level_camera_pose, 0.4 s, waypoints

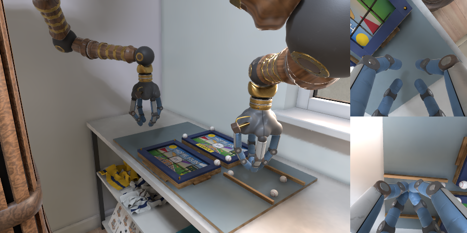R 240 371 682, -1 100 0, 8 0 100, 6, tips 0 -12 180, 13 0 180, 0 13 179, -13 1 180. L -125 362 1064, 1 100 0, -82 0 -58, 44, tips 0 32 179, 32 0 179, 0 -32 179, -31 0 178. Base. Camera 488, 0 31 95, 100 0 0
R560593421499600500508500600006t500500500i500500500m500500500r500500500 L469591516501600500418500442044t500500500i500500500m500500500r500500500 B500500500

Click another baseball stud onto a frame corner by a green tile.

R576602418500600500540500591032t500487499i514500499m500513499r487500500 L469591516500600500418500442045m500499500
